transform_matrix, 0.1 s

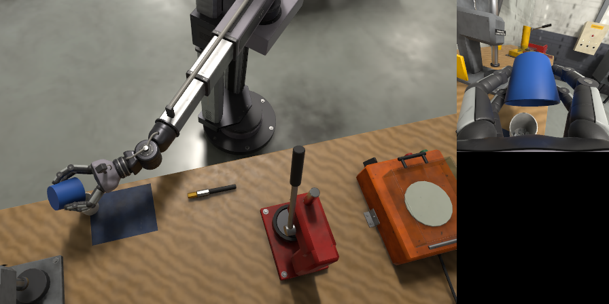R -18 -1015 162, -49 -87 -1, -85 48 23, 59, tips 19 -38 146, 18 36 147, -18 37 146, -18 -38 146. Camera 498 -1049 1069, -20 38 -90, 85 52 3
matrix: 0.193 -0.850 -0.491 -0.018 -0.117 0.477 -0.871 -1.015 0.974 0.226 -0.007 0.162; gripper: 0.059; thumb: 0.019 -0.038 0.146; index: 0.018 0.036 0.147; middle: -0.018 0.037 0.146; ring: -0.018 -0.038 0.146

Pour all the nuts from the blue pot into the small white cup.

matrix: 0.195 -0.849 -0.491 -0.018 -0.115 0.477 -0.871 -1.015 0.974 0.227 -0.005 0.163; gripper: 0.044; thumb: 0.019 -0.019 0.142; index: 0.018 0.008 0.140; middle: -0.018 0.009 0.139; ring: -0.018 -0.010 0.139
